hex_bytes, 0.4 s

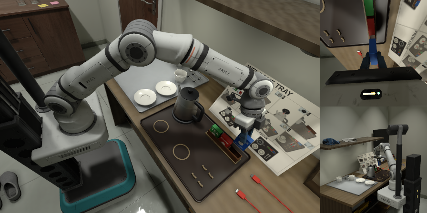R 359 528 312, 19 94 -28, 82 0 57, 21. Base. Camera 682, 4 76 65, 100 -6 0

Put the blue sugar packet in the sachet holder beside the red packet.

85D7ED9CE80A7FE80CD45800800800
